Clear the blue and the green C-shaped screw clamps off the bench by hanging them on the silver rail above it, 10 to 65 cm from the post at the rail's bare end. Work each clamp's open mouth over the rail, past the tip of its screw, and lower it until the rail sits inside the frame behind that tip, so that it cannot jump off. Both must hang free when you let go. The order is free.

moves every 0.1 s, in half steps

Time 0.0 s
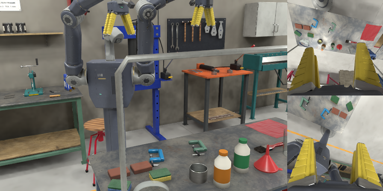C515 R470502559500600500423500437110e404476603 L582494605500600500577500564110e503471605

R500500500500500500460 L500500500500500500460
R486504495498496496460 L500500500500500500460
R465510489499488492460 L500500500500500500460
R434518478497478484500
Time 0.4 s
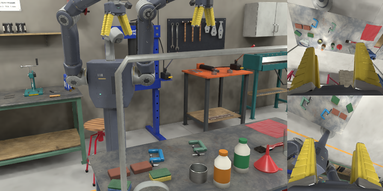C515 R466503558504600499426502432104e398476601 L582494606500600500577500564102e503470605

R412526470496470478460 L496502500502498496460
R397530464494464473460 L490506501505490490460
R387534461492462473460 L482510504510480483460
R385534459493460471470 L473514506517470473467
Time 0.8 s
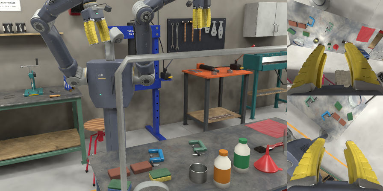C515 R444510550523597497447510416053e366482593 L579495606508600505570491570050e499474599

R385534461495460471500 L465520509523460464500
R397534462493462469500 L459522508526454456500e431608377
R415532468491464467500 L457524510528452454500e441624380
R442526479487468463500 L455524514528450452500e456636386
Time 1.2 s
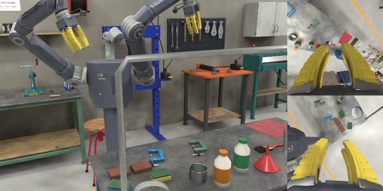C515 R426516544542591500471514405044e337497588 L572499608530592525543464583038e487494576

R465524485486472459500 L455524512528448452500e472648393
R483522488486476455500 L455524512528448452500e489654405
R493520493486478453500 L455524514528448454500e506658416
R497518494484478452500 L453526512528448456500e521662428
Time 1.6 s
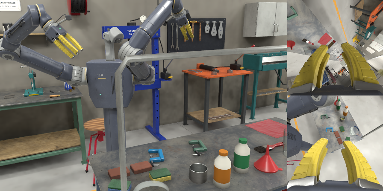C515 R421521541571571502495507400044e319516585 L562505611544569557491440580038e483525556

R497518494484478452500 L449528511528446456500e534664441
R497518494484478450500 L441536511528444456500e540668454
R497520494486478451500 L433546506526444458500e545670468
R496520496486480453500 L419558503524442458500e546672482
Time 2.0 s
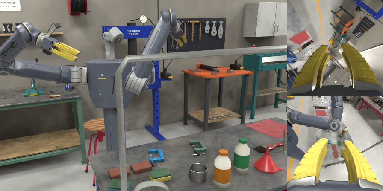C515 R421525540590544508511495401044e309538583 L549513612535544583445438556038e490558546

R497518494484480452500 L406570499520440460500e545672496
R500516496486486455500 L398578499518438459500e543664510
R505516494488492459500 L396584496518436461500e544656522
R510514497489502465500 L396584494518436461500e545644530
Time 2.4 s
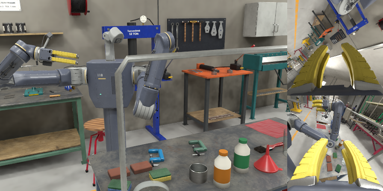C515 R421528539598516512515480403044e305558581 L528529612507525597413454518038e498593547

R514512495491510469500 L396584494516436461500e549632539
R516512495491514469500 L394584494516436459500e552620545
R518512496493516471500 L394584492516438459500e556612551
R519512494493518471500 L398586491514438459500e559600554
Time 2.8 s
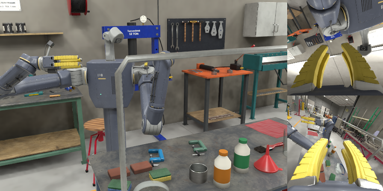C515 R425531538600496502500473404044e304571582 L507546611472516595405481475038e507619557

R516510495493518471500 L403588489510440459500e565586556
R516512495493518471500 L417594480502444456500e574566551
R518510496493518471500 L438602470492454451500e586542544
R518510496492518473500 L463608460481464446500e611516538
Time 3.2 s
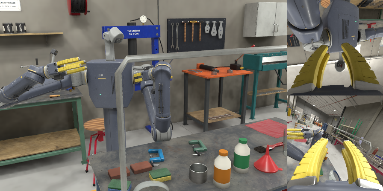C515 R428533537597478491484470406044e304584583 L492563607450526583416507447038e521634567

R516510495492516473500 L484612454473472443500
R514512495492516477500 L497612449467478443500
R516512495489516485500 L503612448465482443500
R518512498487516491500 L507614446465486445500
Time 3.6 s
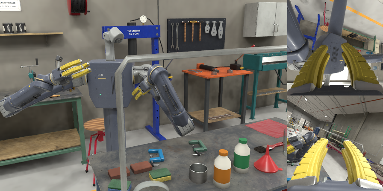C515 R431535536590462481467466412044e308596582 L490589597458563565433527431038e552628576

R520514496484516499500 L517616445463494448500
R523516494481518506500 L527616442460504458500
R524516496479520512500 L541614444456520474500
R524516496479520514500 L553612445455536488500e583414540
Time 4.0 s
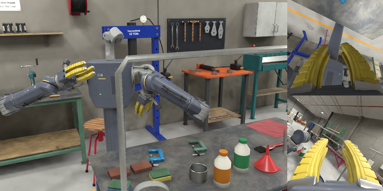C515 R436538535589463474458453422044e309593580 L496613586482586547433524430038e575608581

R522516496479520514500 L563608446456550496500
R520516496479520514500 L567606446456558500500
R522516496479520514500 L567606446456560502500
R523516494479520514500 L567604448458560502500
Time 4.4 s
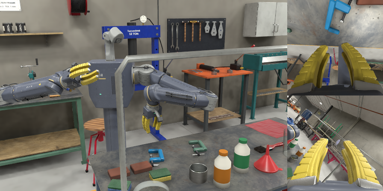C515 R441541534588466467453438437044e308580579 L509636575496597525410507457038e588598591

R523516494481520514500 L563598450460558502500
R518514496483518512500 L557588453462554500500
R516510497485514511500 L548572460468544501500
R510508497489510509500 L535550471478530500500
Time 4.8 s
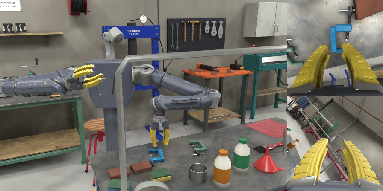C515 R444544534587469461452428450044e309568577 L518651568500600506401500488038e596597603

R506504499 L520524484488516499500
Re500486500 L507506493
L502500498496500500500
hold
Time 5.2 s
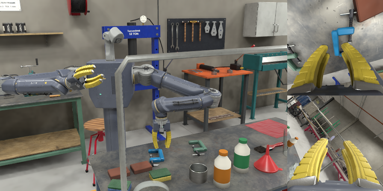C515 R445544533587470460452426453044e310565576 L521655566500600500400500494038e597597605

hold
L498516498
L498534498
L498548498
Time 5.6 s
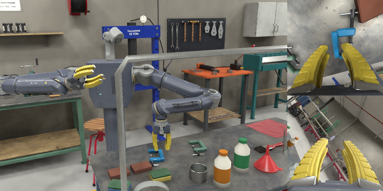C515 R445544533587470460452426453044e310565576 L520659566500600500400500494038e597599606

L498550498500500502500
L498544498
L500538500
L500530500
